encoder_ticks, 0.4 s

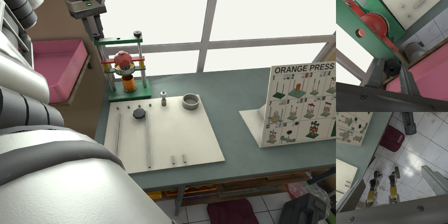R joints 124 33 -109 73 -63 99 -143, 505 -211 406, 0 0 -100, 0 -100 0, 110. L joints 117 73 -114 43 94 -97 53, 383 667 290, 0 0 -100, -100 9 0, 29. Torso joints 469. Base. Head 41 48. Camera 99 52 540, 50 44 -74, 66 -75 0
3458,2426,809,2882,1327,3170,426,110,3374,2873,755,2532,3115,946,2655,29,469,0,0,2048,2519,2594

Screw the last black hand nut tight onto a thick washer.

3458,2426,809,2882,1327,3170,426,110,3347,2879,805,2535,3092,938,2100,19,469,0,0,2048,2518,2594
